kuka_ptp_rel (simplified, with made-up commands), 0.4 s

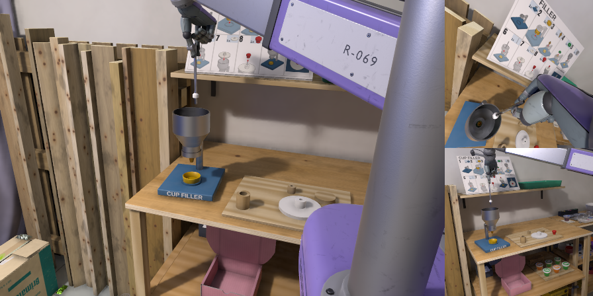R joints -47 106 268 -35 -93 66, 646 496 1217, 0 0 -100, 90 -43 0, 0, tips 15 42 122, 16 60 122, 7 33 74, -8 29 66, -17 31 59. Torso joints 711. Camera -269 268 1300, 92 15 -36, 17 -99 3

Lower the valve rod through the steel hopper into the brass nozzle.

PTP_REL {A1 -0.39, A2 -0.86, A3 0.5, A4 -0.06, A5 0.49, A6 0.81}
SET_thumb({thumb_x 1.0, thumb_y 1.4, thumb_z 0.1})
